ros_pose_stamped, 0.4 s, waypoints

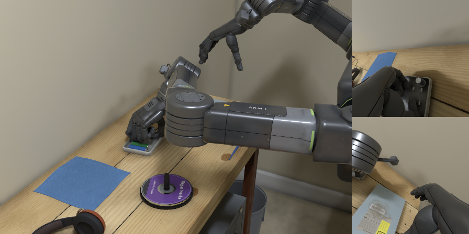R 479 -110 179, 0 0 -100, 100 0 0, 96, tips 15 -12 123, 21 106 124, 4 106 125, -13 107 122, -28 104 102. L 595 120 4, -1 -1 -100, -66 -75 2, 12, tips 17 -27 106, 17 -65 108, 6 -44 74, -10 -41 66, -21 -39 60. Camera 29 1051 664, 40 -79 -47, -89 -46 1
right_pose: {position: {x: 0.4791, y: -0.1104, z: 0.1793}, orientation: {x: -0.708, y: -0.707, z: 0.001, w: 0.001}}
right_gripper: {position: 0.0960}
right_thumb: {thumb_x: 0.0149, thumb_y: -0.0120, thumb_z: 0.1231}
right_index: {index_x: 0.0211, index_y: 0.1056, index_z: 0.1242}
right_middle: {middle_x: 0.0039, middle_y: 0.1063, middle_z: 0.1253}
right_ring: {ring_x: -0.0126, ring_y: 0.1067, ring_z: 0.1216}
right_little: {little_x: -0.0282, little_y: 0.1043, little_z: 0.1022}
left_pose: {position: {x: 0.5953, y: 0.1195, z: 0.0035}, orientation: {x: 0.935, y: -0.356, z: -0.003, w: 0.008}}
left_gripper: {position: 0.0120}
left_thumb: {thumb_x: 0.0171, thumb_y: -0.0273, thumb_z: 0.1064}
left_index: {index_x: 0.0175, index_y: -0.0651, index_z: 0.1081}
left_middle: {middle_x: 0.0063, middle_y: -0.0436, middle_z: 0.0744}
left_ring: {ring_x: -0.0101, ring_y: -0.0405, ring_z: 0.0657}
left_little: {little_x: -0.0215, little_y: -0.0388, little_z: 0.0596}

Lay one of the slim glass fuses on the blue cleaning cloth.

right_pose: {position: {x: 0.4797, y: -0.1097, z: 0.1790}, orientation: {x: -0.707, y: -0.707, z: 0.001, w: 0.000}}
left_pose: {position: {x: 0.5963, y: 0.1218, z: -0.0005}, orientation: {x: 0.934, y: -0.356, z: 0.000, w: -0.006}}
left_gripper: {position: 0.0033}
left_thumb: {thumb_x: 0.0171, thumb_y: -0.0322, thumb_z: 0.1061}
left_index: {index_x: 0.0188, index_y: -0.0571, index_z: 0.1082}
left_middle: {middle_x: 0.0055, middle_y: -0.0436, middle_z: 0.0741}
left_ring: {ring_x: -0.0102, ring_y: -0.0406, ring_z: 0.0657}
left_little: {little_x: -0.0206, little_y: -0.0388, little_z: 0.0600}
